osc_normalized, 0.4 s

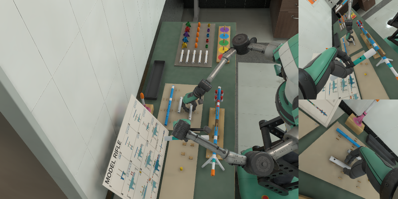R 561 -175 797, -10 2 -100, 99 -11 -10, 17, tips 15 29 124, 24 61 125, 6 62 125, -10 42 56, -22 41 51. L 574 216 1076, 0 1 -100, -1 100 1, 11, tips 15 -31 124, 23 -58 125, 6 -57 126, -9 -40 61, -20 -38 57. Base. Camera 540 981 2188, 15 -66 -74, -99 -9 -12

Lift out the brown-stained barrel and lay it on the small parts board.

[-0.161, 0.315, 0.411, -0.005, -0.030, -0.002, 0.24, 0.000, -0.038, -0.003, 0.000, 0.067, 0.000, 0.000, 0.067, 0.000, 0.003, -0.006, 0.043, 0.001, -0.007, 0.036, 0.000, 0.000, 0.000, 0.000, 0.000, 0.000, 1.00, 0.000, 0.000, 0.000, 0.000, 0.000, 0.000, 0.000, 0.000, 0.000, 0.000, 0.000, 0.000, 0.000, 0.000, 0.000, 0.000, 0.000, 0.000]
